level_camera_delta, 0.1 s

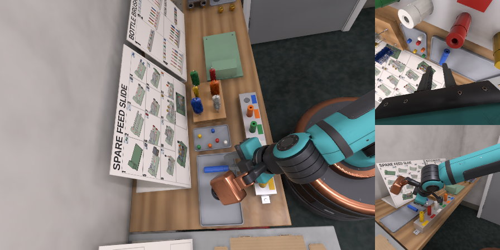R 15 643 183, -61 76 21, 36 51 -78, 25. Camera 731, -16 89 44, 98 18 0

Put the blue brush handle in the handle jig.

R489516492475526504500
